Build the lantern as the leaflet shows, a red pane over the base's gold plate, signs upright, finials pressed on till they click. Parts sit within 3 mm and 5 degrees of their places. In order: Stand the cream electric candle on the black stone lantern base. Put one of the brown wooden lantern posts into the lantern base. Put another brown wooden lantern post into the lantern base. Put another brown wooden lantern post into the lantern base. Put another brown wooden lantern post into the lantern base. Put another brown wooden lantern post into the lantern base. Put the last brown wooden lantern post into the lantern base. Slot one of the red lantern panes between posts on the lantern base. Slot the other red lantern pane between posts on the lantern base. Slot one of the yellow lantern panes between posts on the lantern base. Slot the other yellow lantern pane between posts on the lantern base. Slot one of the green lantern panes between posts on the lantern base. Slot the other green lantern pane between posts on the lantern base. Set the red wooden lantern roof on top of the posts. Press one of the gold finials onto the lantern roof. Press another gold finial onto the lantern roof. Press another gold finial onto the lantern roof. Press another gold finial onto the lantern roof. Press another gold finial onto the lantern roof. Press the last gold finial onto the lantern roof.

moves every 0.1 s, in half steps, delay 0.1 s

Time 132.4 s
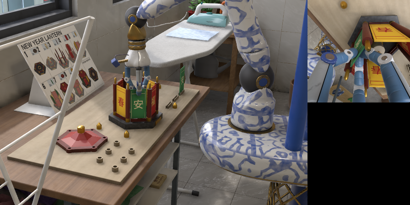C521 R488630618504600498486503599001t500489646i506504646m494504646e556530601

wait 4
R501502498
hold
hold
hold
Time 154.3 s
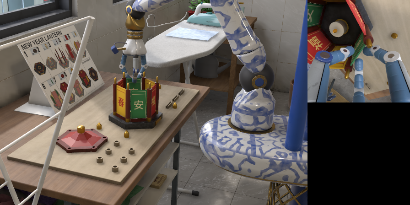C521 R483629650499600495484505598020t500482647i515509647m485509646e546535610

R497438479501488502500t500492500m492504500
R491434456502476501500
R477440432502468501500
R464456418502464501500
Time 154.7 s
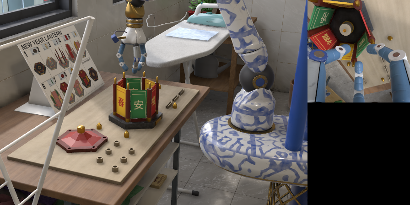C521 R481615642498600495469504595037t500473647i523513647m477513646e552532607

R452480408502462501500
R446504409502464501500
R441524410502464501500
R442536414501462502500
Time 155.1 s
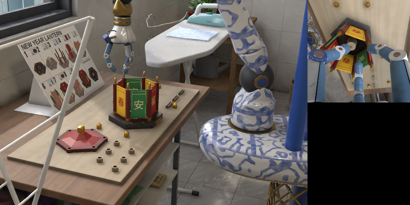C521 R470614623499600497445502584038t500473647i523513647m477513646e547534602

R443544420501462502500
R442548422501464502500
R440552422501464502500
R442554424501462502500
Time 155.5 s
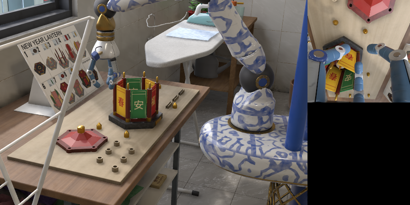C521 R458624606499600499425500566038t500473647i523513647m476513646e537541597

R443554427502462501500
R443556427502464501500
R446556432499466502500
R455552443499470502500
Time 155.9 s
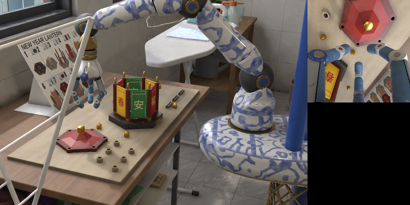C521 R448634593500600500411500546038t500473647i523513647m476513646e528549593

R469540463499480502500
R483528479499490502500
R493514494
hold
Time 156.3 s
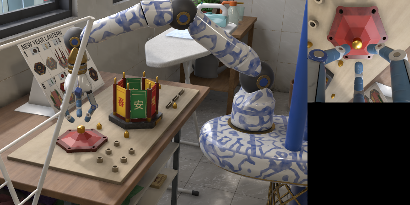C521 R442642585500600500406500534038t500473647i523513647m476513646e521557590

R500500500
hold
hold
hold
R505504495
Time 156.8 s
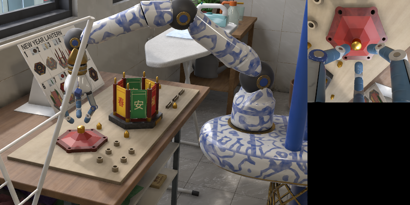C521 R442642585499600500406499535038t500473647i523513647m476513646e521557590

R510512492t500504500i497499500m502499500
R508524494t500506500i495497500m504498500
R503534497t500506500
R501534498t500506500i495497500m504498500
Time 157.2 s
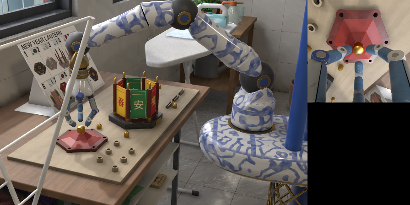C521 R443647584499600500406499535029t500478647i519511647m479512646e521557589

R500522500t500506500i495497500m504498500
R502510501t500506500i495497500m504498500
Rt500500499i495497500m504498500
Ri499500499m504497500
